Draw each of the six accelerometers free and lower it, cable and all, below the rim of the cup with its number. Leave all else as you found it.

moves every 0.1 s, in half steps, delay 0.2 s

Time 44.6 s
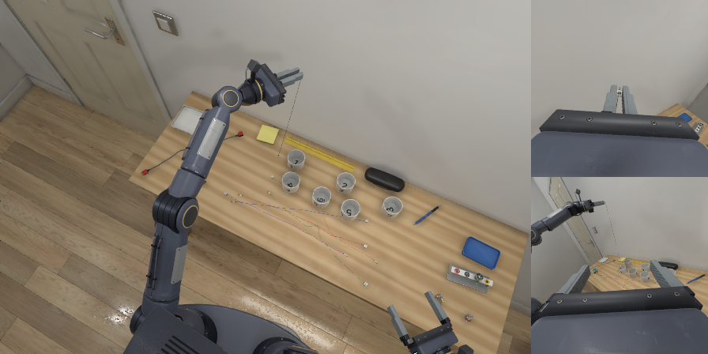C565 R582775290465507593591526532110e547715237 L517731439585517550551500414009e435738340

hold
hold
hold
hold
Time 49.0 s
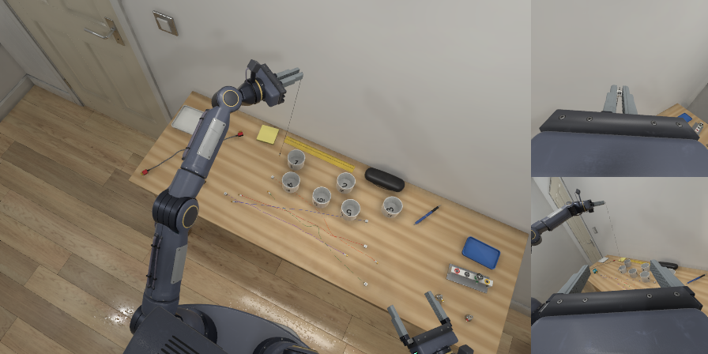C565 R582775290465507593591526532110e547715237 L517731439585517550551500414009e435738340

hold
hold
hold
hold
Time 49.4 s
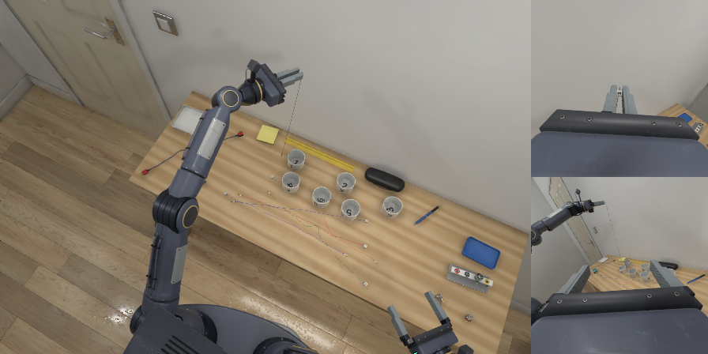C565 R582775290465507593591526532110e547715237 L517731439585517550551500414009e435738340

hold
hold
hold
hold
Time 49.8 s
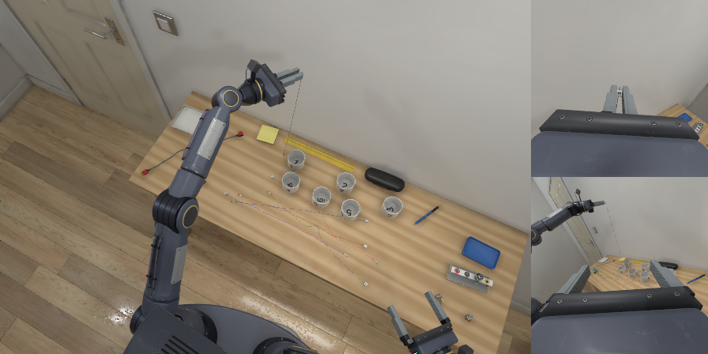C565 R582775290465507593591526532110e547715237 L517731439585517550551500414009e435738340

hold
hold
hold
hold
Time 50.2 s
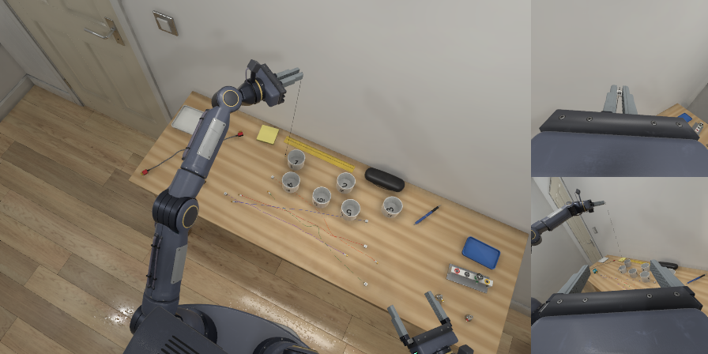C565 R582775290465507593591526532110e547715237 L517731439585517550551500414009e435738340

hold
hold
hold
hold
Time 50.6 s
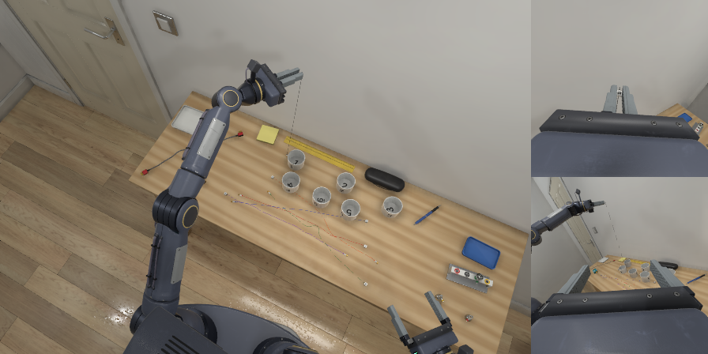C565 R582775290465507593591526532110e547715237 L517731439585517550551500414009e435738340

hold
hold
hold
hold
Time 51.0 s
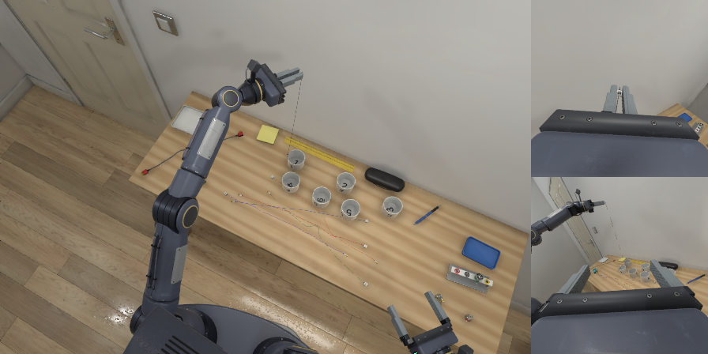C565 R582775290465507593591526532110e547715237 L517731439585517550551500414009e435738340

hold
hold
hold
hold
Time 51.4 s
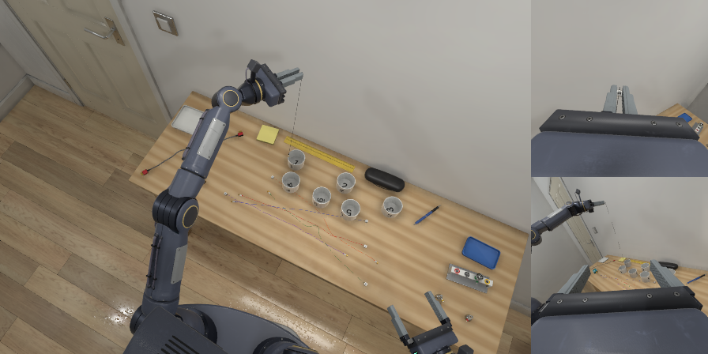C565 R582775290465507593591526532110e547715237 L517731439585517550551500414009e435738340

hold
hold
hold
hold
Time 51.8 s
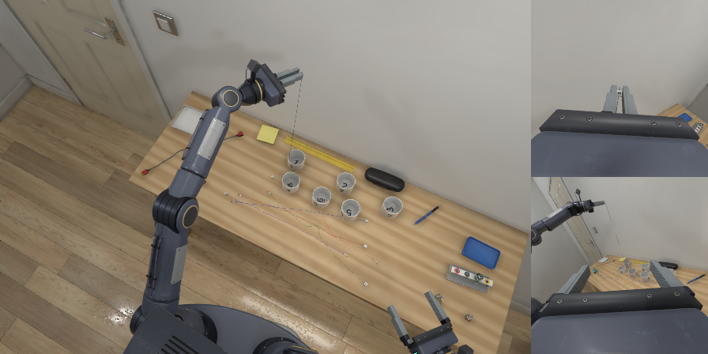C565 R582775290465507593591526532110e547715237 L517731439585517550551500414009e435738340

hold
hold
hold
hold
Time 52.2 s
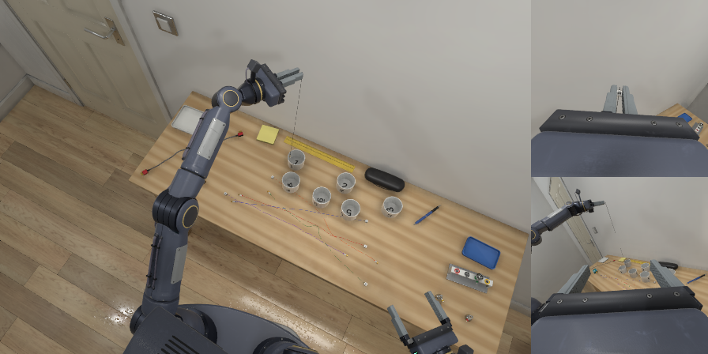C565 R582775290465507593591526532110e547715237 L517731439585517550551500414009e435738340

hold
hold
hold
hold
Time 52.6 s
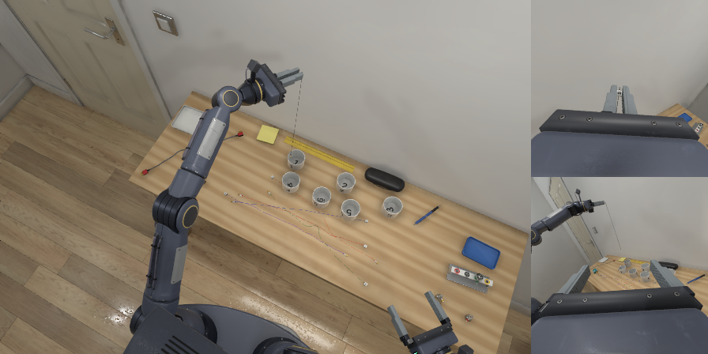C565 R582775290465507593591526532110e547715237 L517731439585517550551500414009e435738340

hold
hold
hold
hold
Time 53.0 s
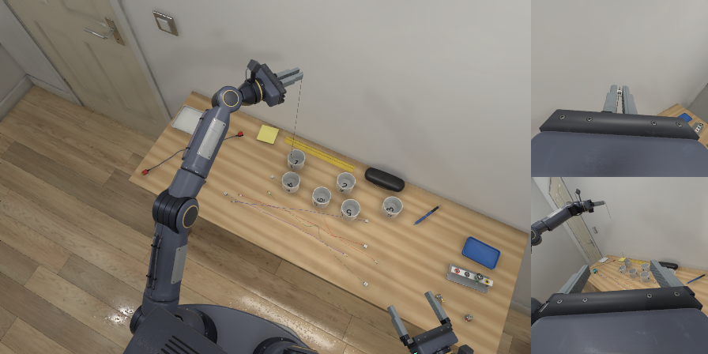C565 R582775290465507593591526532110e547715237 L517731439585517550551500414009e435738340

hold
hold
hold
hold
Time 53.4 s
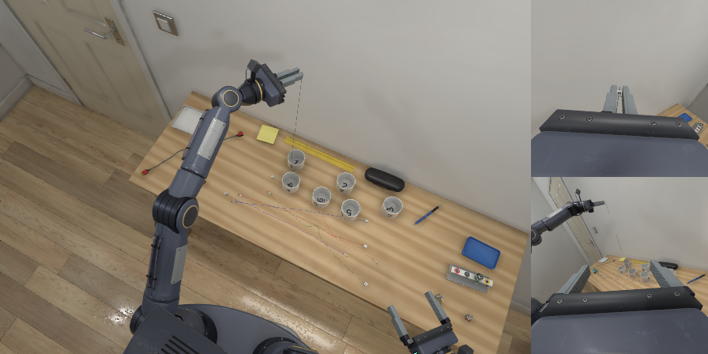C565 R582775290465507593591526532110e547715237 L517731439585517550551500414009e435738340

hold
hold
hold
hold
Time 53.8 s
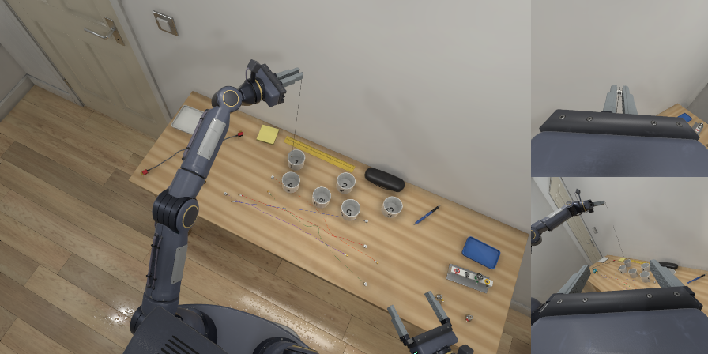C565 R582775290465507593591526532110e547715237 L517731439585517550551500414009e435738340

hold
hold
hold
hold
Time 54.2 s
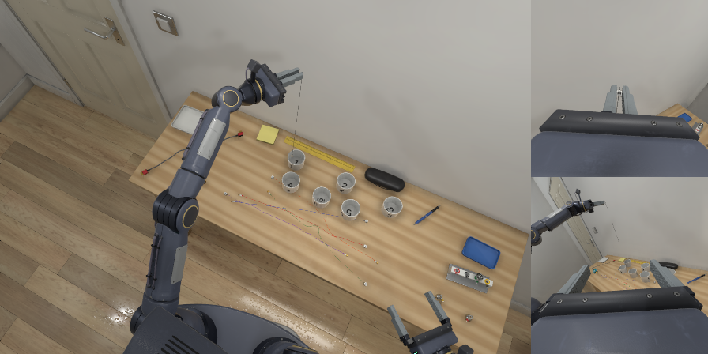C565 R582775290465507593591526532110e547715237 L517731439585517550551500414009e435738340

hold
hold
hold
hold
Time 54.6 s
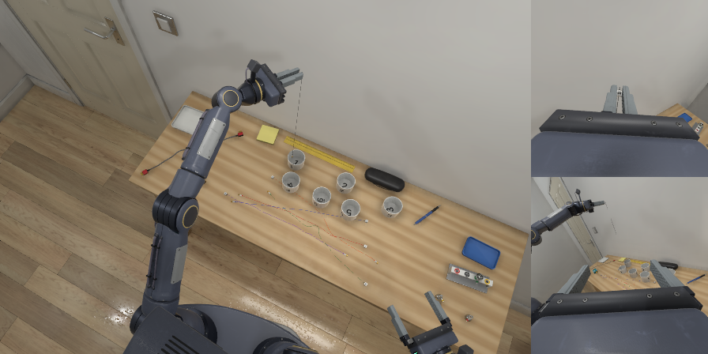C565 R582775290465507593591526532110e547715237 L517731439585517550551500414009e435738340

hold
hold
hold
hold
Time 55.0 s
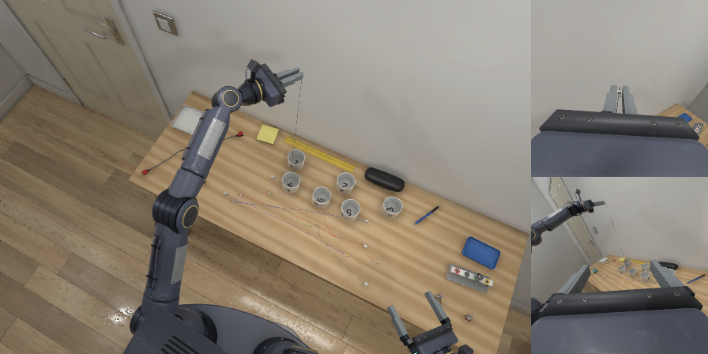C565 R582775290465507593591526532110e547715237 L517731439585517550551500414009e435738340

hold
hold
hold
hold
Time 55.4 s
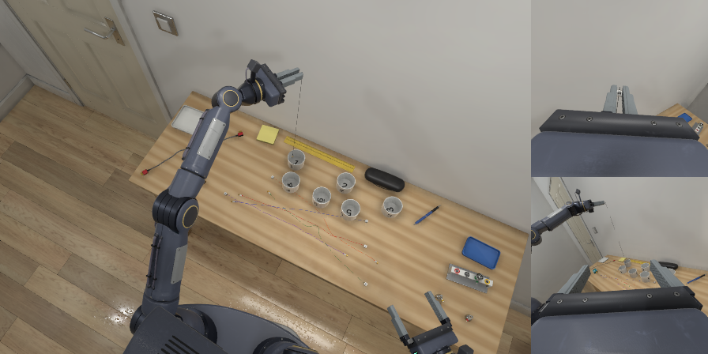C565 R582775290465507593591526532110e547715237 L517731439585517550551500414009e435738340

hold
hold
hold
hold
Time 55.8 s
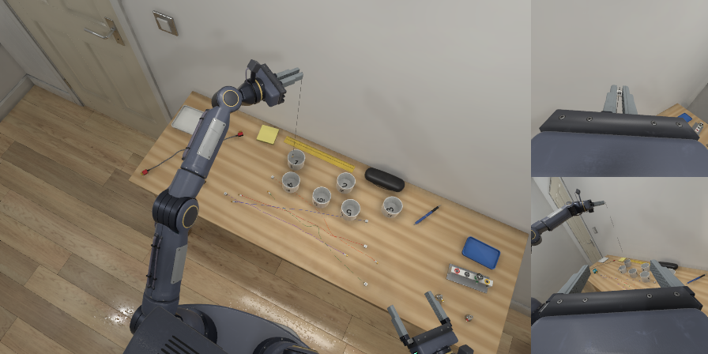C565 R582775290465507593591526532110e547715237 L517731439585517550551500414009e435738340

L476516496
L455536495
L439544493
L444544493e450478488
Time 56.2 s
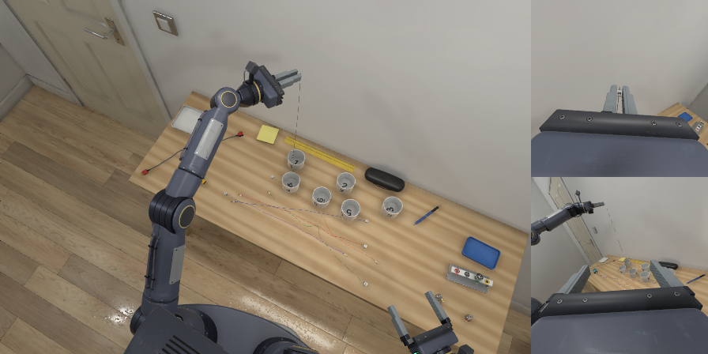C565 R582775290465507593591526532110e547715237 L513735438585517550551500414009e430735338

L461544494
L486542497
L529530501
L563516503
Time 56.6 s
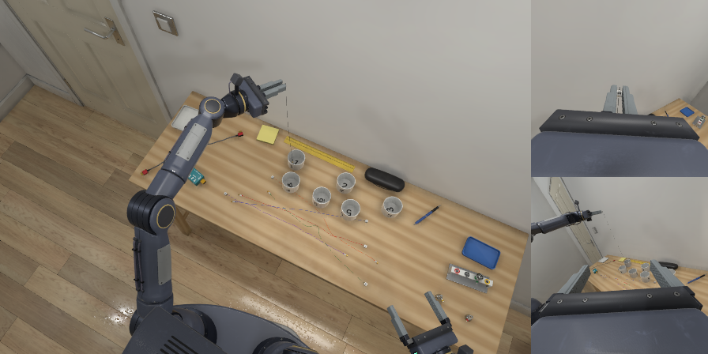C565 R582774290465507593591526532110e547715237 L505744438585517550551500414009e422732337

L575510503
L563506503
L536508501
L507512500
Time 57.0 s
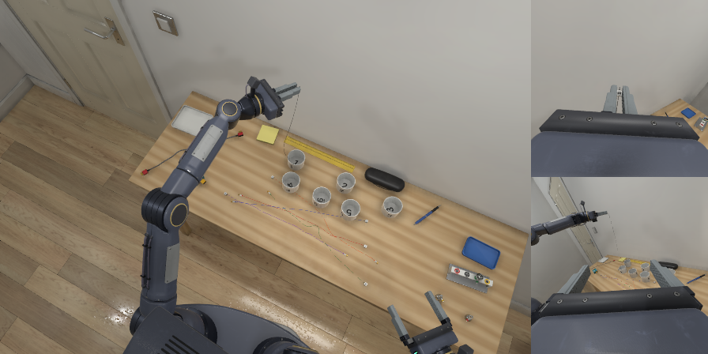C565 R582775290465507593591526532110e547715237 L519748439585517550551500414009e432738340

L487524498
L479536497
L481542495497498502500
L486544497496498505500
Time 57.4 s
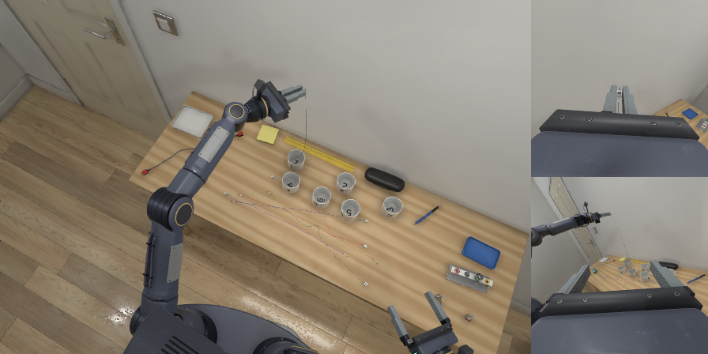C565 R582775290465507593591526532110e547715237 L519753439585517550551500414009e430739341

L489540497497498507500
L492536498496498505500
L493530497496496505500
L493532497498496504500
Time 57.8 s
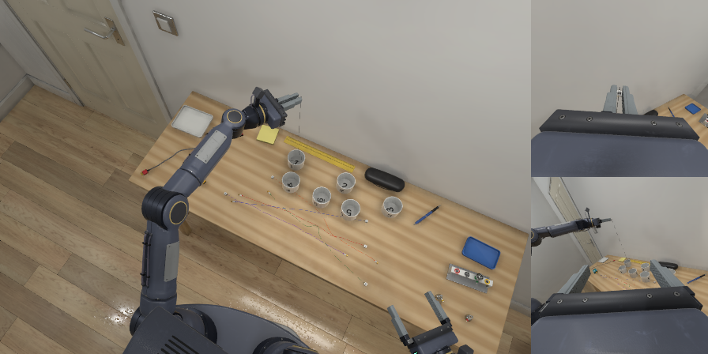C565 R582775290465507593591526532110e547715237 L517762439583522551552500415009e428739342

L493530497498498504500
L494532499496498505500
L496530498497498507500
L498532497499498506500
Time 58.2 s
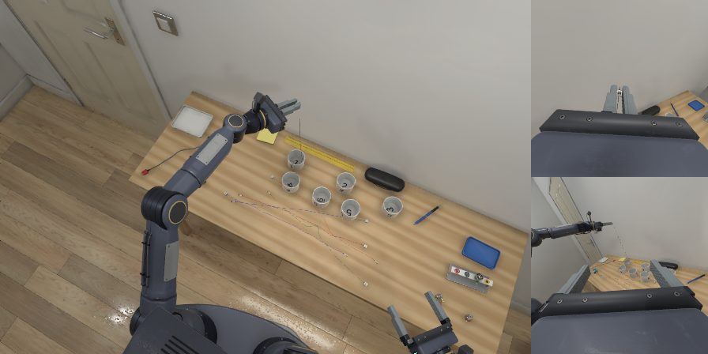C565 R582775290465507593591526532110e547715237 L516769439581526552554499416009e428739342

L496532498498496504500
L494532499498496504500
L496532498496498505500
L499532498496498505500
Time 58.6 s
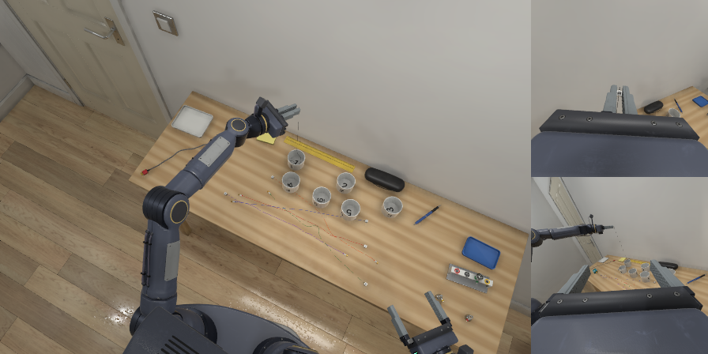C565 R582775290465507593591526532110e547715237 L516775439579529554556500417009e429740343

L501532497498498504500
L501532497498498504500
L502532499498496504500
L502532499496496505500
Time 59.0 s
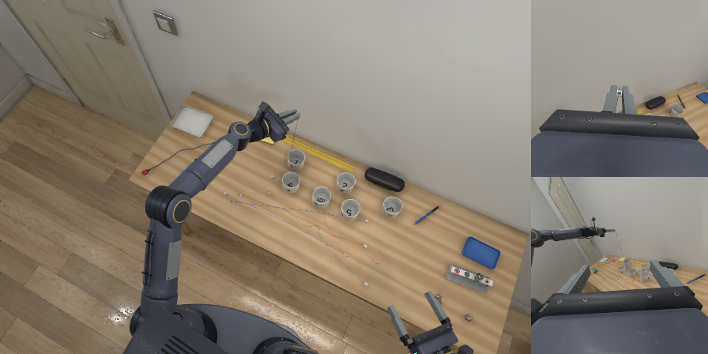C565 R582775290465507593591526532110e547715237 L517784438577533554557500418009e430742344

L503532498496498505500
L503530498498498504500
L501534497498498504500
L499538498496496505500
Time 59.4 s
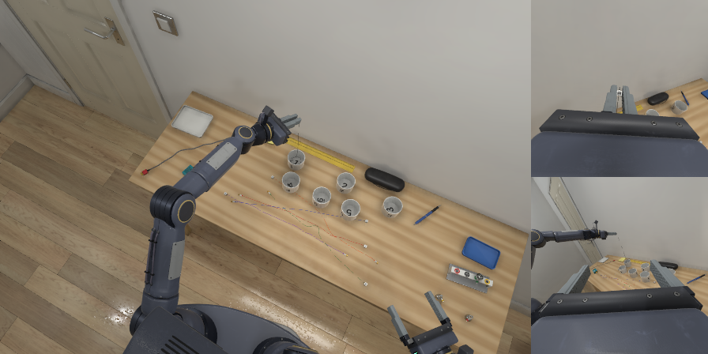C565 R582775290465507593591526532110e547715237 L518790439575537555559500419009e432743344

L497540499496496505500
L498544497494496506500
L496554498495496508500
L499560498494496509500
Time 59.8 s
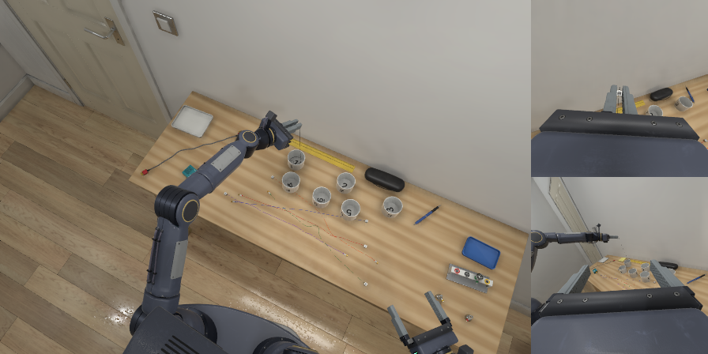C565 R582775290465507593591526532110e547715237 L518799439572541555561500421009e434745345

L497564499493496507500
L498566497494494509500
L496570498494494509500
L496568498494494509500
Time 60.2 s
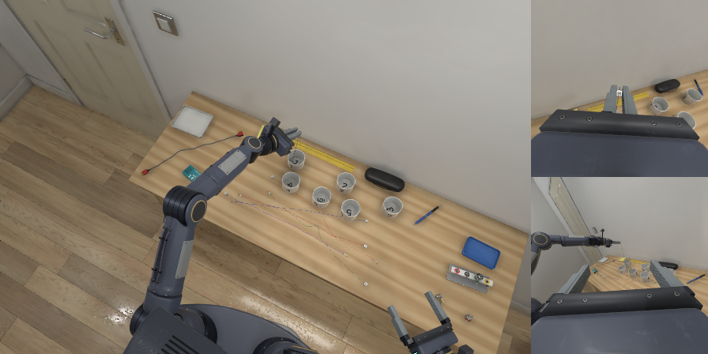C565 R582775290465507593591526532110e547715237 L518812439568548555563500422009e438750347

L496568498492494510500
L498568497492494510500
L498568497493494507500
L497568499493494507500
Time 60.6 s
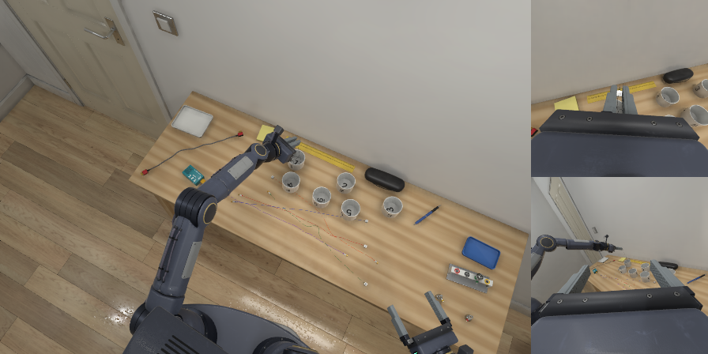C565 R582775290465507593591526532110e547715237 L518828438562556555567500425009e444755348

L494572499492496510500
L497568499492496510500
L500568500493494507500
L504566502493494507500
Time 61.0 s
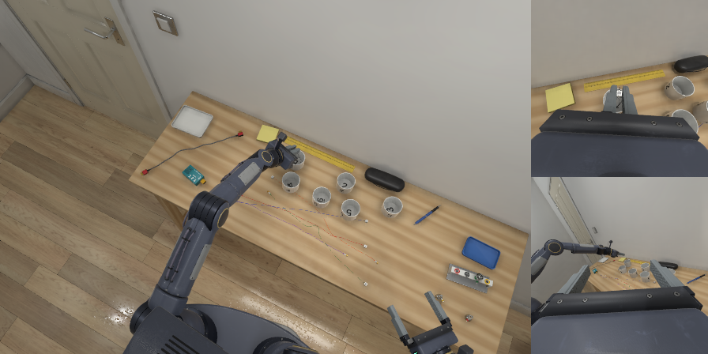C565 R582775290465507593591526532110e547715237 L518843438556563554569500428009e451764348

L502550503496496505500
L501530502
L498514501498500501500
hold
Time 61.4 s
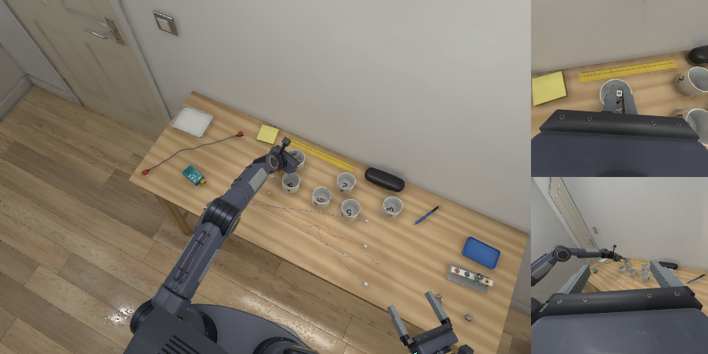C565 R582775290465507593591526532110e547715237 L519856439551568553572500430009e459776348

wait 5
L497498499
hold
L497498499
hold
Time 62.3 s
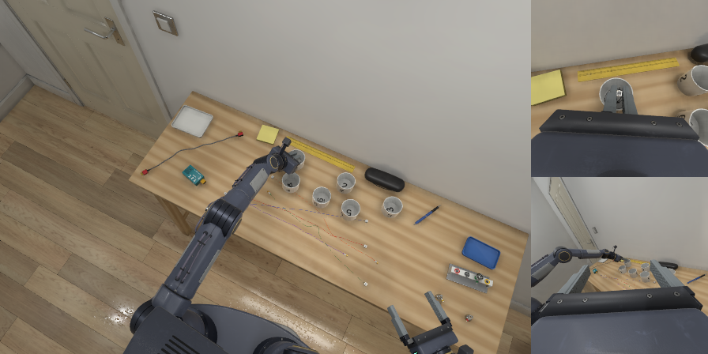C565 R582775290465507593591526532110e547715237 L519857440551568552571500430009e459777348

hold
L499510510498500501500
L502522518496500505500
L503532512496500505500
L501528502498500504500
L499520498
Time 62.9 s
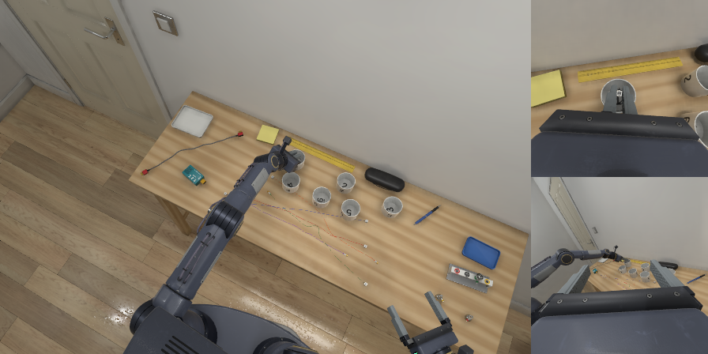C565 R582775290465507593591526532110e547715237 L520859442550570551571500430009e461784348

L498512497
L496506498
L496504498500500500510
L497502499500500500507
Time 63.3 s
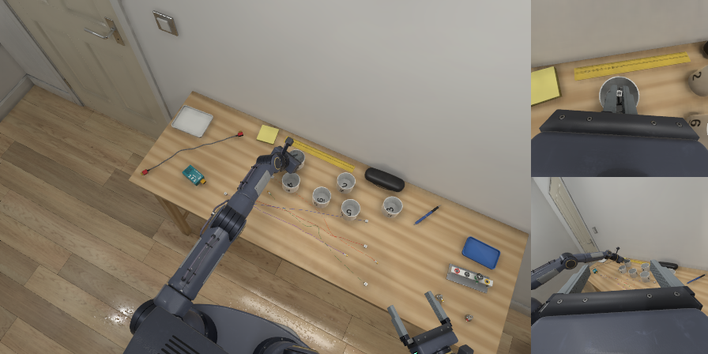C565 R582775290465507593591526532110e547715237 L520864442549572550571500430009e461790348

hold
hold
hold
hold
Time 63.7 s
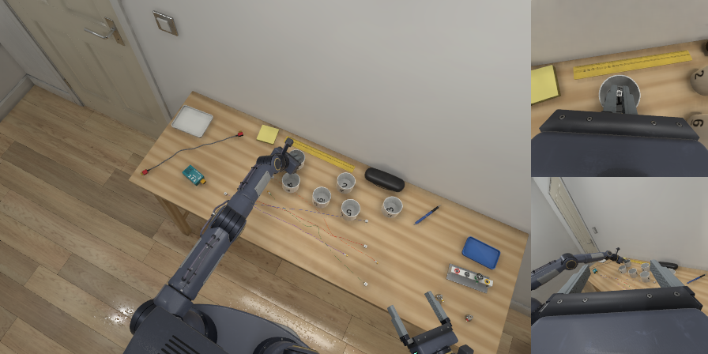C565 R582775290465507593591526532110e547715237 L520865442549572550571500430009e461791348

hold
hold
hold
L490476492
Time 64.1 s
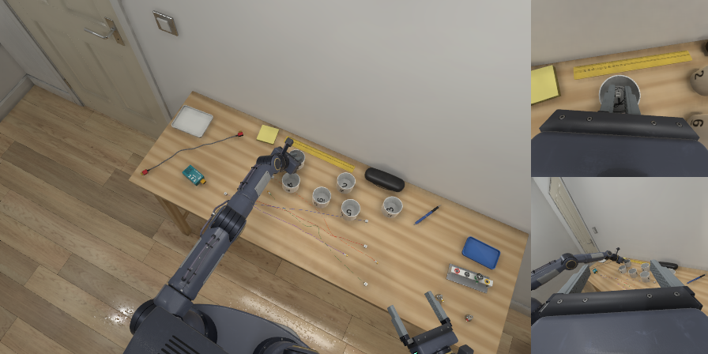C565 R582775290465507593591526532110e547715237 L520865442549572550571500430016e461791348

L482452483
L478434471498498501500
L475432459497498502540
L473444441493496504540
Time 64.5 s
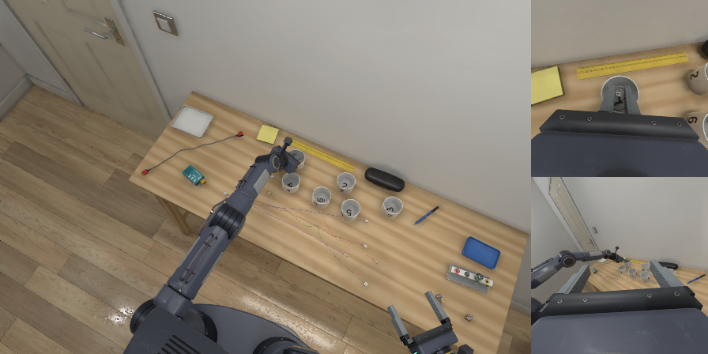C565 R582775290465507593591526532110e547715237 L518859440549572550571500430016e461777347

L472464424491494508540
L474480408487494510540
L475494407487492510540
L482510429489492509540
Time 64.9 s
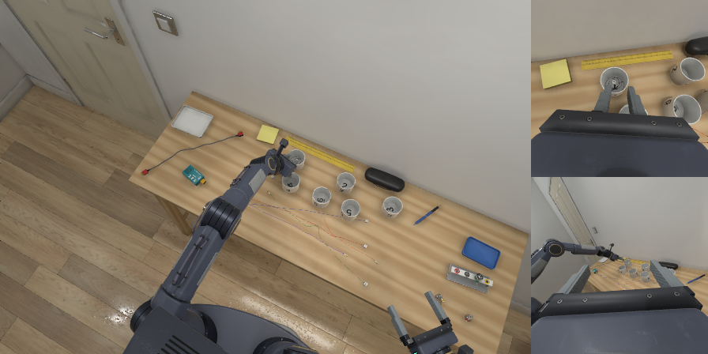C565 R582775290465507593591526532110e547715237 L513849429545575548573500432036e461761341

L493524458491494508536
L500536486
L507536503
L504522507
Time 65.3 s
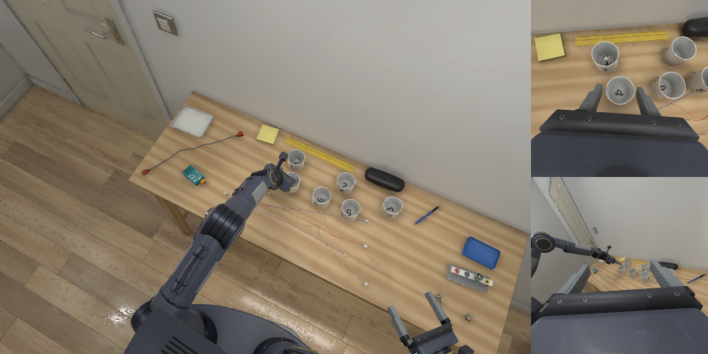C565 R582775290465507593591526532110e547715237 L510851414538581545577500436069e465752333

L500506500
hold
hold
L500516504498500501497
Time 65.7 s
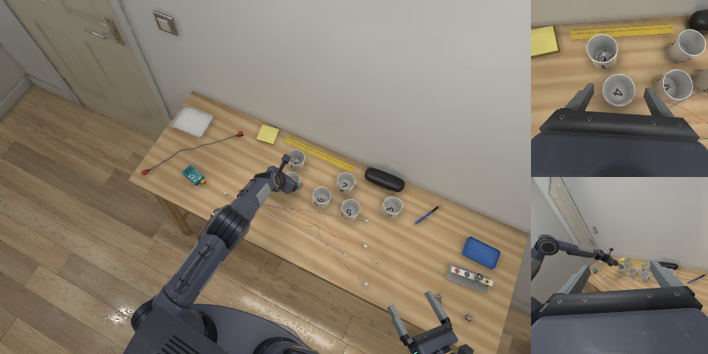C565 R582775290465507593591526532110e547715237 L512856415537582544577500436092e466756334

L504532507
L505538509498500504500
L506534506
L505528504498500501497
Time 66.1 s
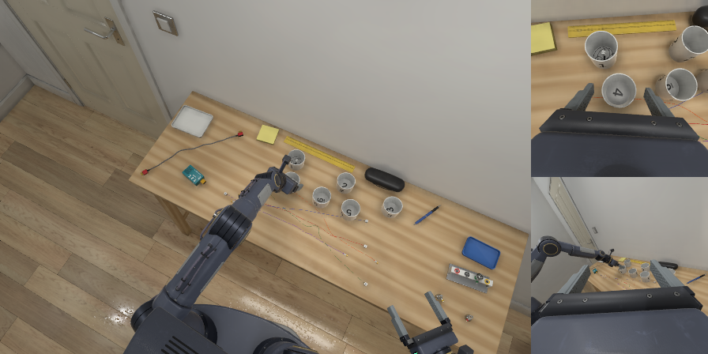C565 R582775290465507593591526532110e547715237 L512859416536583543577500436092e468760335

L502520503
L499510503
L497502499500500500500
hold
